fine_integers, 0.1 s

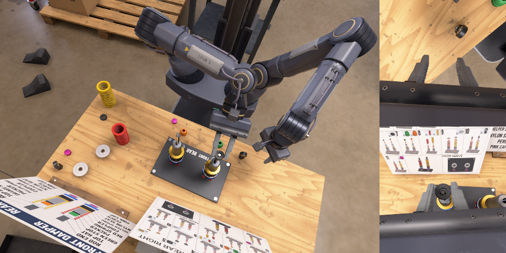R 512 138 256, 69 10 -72, 14 -99 0, 28. L 383 297 111, 0 -1 -100, -76 -65 1, 48. Base. Camera 799 99 916, -45 -11 -89, -39 92 8
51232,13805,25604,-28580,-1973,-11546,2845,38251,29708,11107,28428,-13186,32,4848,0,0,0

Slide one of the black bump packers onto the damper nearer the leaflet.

51188,13877,23799,-28572,-1987,-11541,1779,38247,29724,11109,28430,-13187,29,4848,14,-2,0
